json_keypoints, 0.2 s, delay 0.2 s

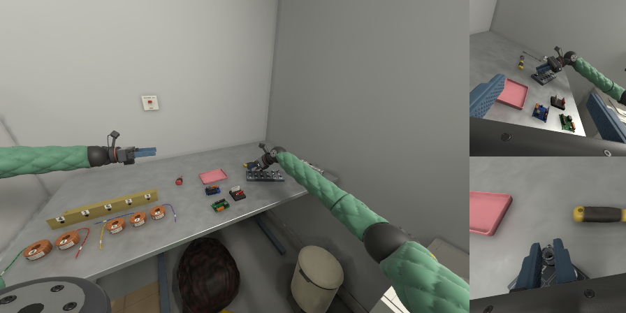R 928 358 59, 14 78 -61, 98 -18 0, 17. L 544 678 243, 79 -61 -7, -58 -78 24, 110. Camera 142 52 528, 80 42 -43, 47 -88 0
{"right": {"points": [910.8, 264.8, 132.7, 909.7, 361.5, 59.3, 945.7, 354.9, 59.2]}, "left": {"points": [449.7, 751.0, 251.4, 506.8, 627.3, 258.9, 582.1, 728.5, 227.2]}}

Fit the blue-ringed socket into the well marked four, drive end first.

{"right": {"points": [926.6, 232.3, 153.0, 933.8, 327.6, 79.7, 953.6, 324.0, 79.7]}, "left": {"points": [449.6, 750.9, 251.5, 506.7, 627.2, 258.8, 582.0, 728.4, 227.3]}}
